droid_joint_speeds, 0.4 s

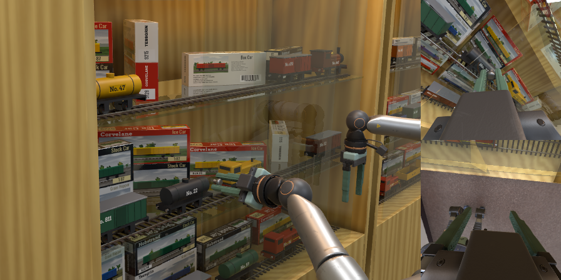R joints 131 34 -117 77 -58 97 -144, 484 -231 1091, 0 0 -100, 0 -100 0, 80. L joints 142 81 -112 113 -113 40 -86, 542 351 1251, 98 -16 -13, 1 -58 81, 17. Torso joints 287. Camera -251 1358 1647, 62 -76 -23, -77 -63 2

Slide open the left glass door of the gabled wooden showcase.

[0.00, 0.00, 0.00, 0.00, 0.00, 0.00, 0.00, 0.00, -0.16, -0.50, 0.14, 0.28, -0.63, 0.33, 1.01, 1.00, 0.001]
